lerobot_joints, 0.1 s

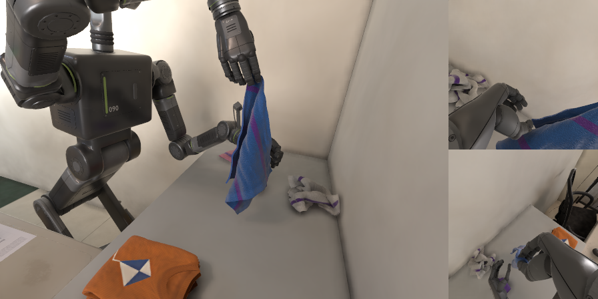R joints 127 19 -90 80 -81 91 -46, 517 -5 1242, 17 62 -77, 50 -73 -48, 0, tips 16 44 122, 21 57 125, 4 55 124, -12 52 122, -28 53 109. L joints 17 10 -10 113 26 -41 76, 559 90 1012, 49 -87 -11, -87 -49 -1, 29, tips 16 -25 125, 21 -69 125, 4 -69 126, -13 -69 122, -27 -72 109. Torso joints 289. Base. Camera 715 -563 1304, -38 83 -40, 89 45 9
{"right_j1.pos": 126.8, "right_j2.pos": 19.0, "right_j3.pos": -90.3, "right_j4.pos": 80.5, "right_j5.pos": -80.8, "right_j6.pos": 90.8, "right_j7.pos": -45.8, "right_grip.pos": 0, "right_thumb_x.pos": 15.9, "right_thumb_y.pos": 44.0, "right_thumb_z.pos": 122.2, "right_index_x.pos": 20.5, "right_index_y.pos": 57.2, "right_index_z.pos": 125.2, "right_middle_x.pos": 4.3, "right_middle_y.pos": 55.3, "right_middle_z.pos": 124.2, "right_ring_x.pos": -12.4, "right_ring_y.pos": 51.8, "right_ring_z.pos": 122.0, "right_little_x.pos": -27.5, "right_little_y.pos": 53.3, "right_little_z.pos": 109.4, "left_j1.pos": 16.8, "left_j2.pos": 9.5, "left_j3.pos": -9.9, "left_j4.pos": 113.4, "left_j5.pos": 26.0, "left_j6.pos": -40.7, "left_j7.pos": 76.3, "left_grip.pos": 31, "left_thumb_x.pos": 15.6, "left_thumb_y.pos": -24.8, "left_thumb_z.pos": 124.7, "left_index_x.pos": 20.9, "left_index_y.pos": -69.1, "left_index_z.pos": 125.3, "left_middle_x.pos": 4.4, "left_middle_y.pos": -69.3, "left_middle_z.pos": 125.6, "left_ring_x.pos": -12.6, "left_ring_y.pos": -69.3, "left_ring_z.pos": 121.7, "left_little_x.pos": -27.3, "left_little_y.pos": -72.0, "left_little_z.pos": 109.0, "t1.pos": 288.9, "forward.pos": 0.0, "left.pos": 0.0, "turn_left.pos": 0.0}

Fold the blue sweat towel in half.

{"right_j1.pos": 126.7, "right_j2.pos": 19.0, "right_j3.pos": -90.3, "right_j4.pos": 80.5, "right_j5.pos": -80.9, "right_j6.pos": 90.7, "right_j7.pos": -45.8, "right_grip.pos": 0, "right_thumb_x.pos": 17.8, "right_thumb_y.pos": 59.6, "right_thumb_z.pos": 115.3, "right_index_x.pos": 19.8, "right_index_y.pos": 45.0, "right_index_z.pos": 120.3, "right_middle_x.pos": 4.4, "right_middle_y.pos": 51.6, "right_middle_z.pos": 122.6, "right_ring_x.pos": -12.5, "right_ring_y.pos": 51.7, "right_ring_z.pos": 122.0, "right_little_x.pos": -27.4, "right_little_y.pos": 53.7, "right_little_z.pos": 109.4, "left_j1.pos": 17.4, "left_j2.pos": 7.7, "left_j3.pos": -11.6, "left_j4.pos": 112.6, "left_j5.pos": 21.5, "left_j6.pos": -40.0, "left_j7.pos": 79.2, "left_grip.pos": 30, "left_thumb_x.pos": 15.4, "left_thumb_y.pos": -25.4, "left_thumb_z.pos": 124.7, "left_index_x.pos": 20.9, "left_index_y.pos": -68.8, "left_index_z.pos": 125.3, "left_middle_x.pos": 4.4, "left_middle_y.pos": -68.3, "left_middle_z.pos": 125.6, "left_ring_x.pos": -12.6, "left_ring_y.pos": -69.2, "left_ring_z.pos": 121.7, "left_little_x.pos": -27.3, "left_little_y.pos": -72.0, "left_little_z.pos": 109.0, "t1.pos": 289.5, "forward.pos": -0.1, "left.pos": 0.0, "turn_left.pos": 0.0}
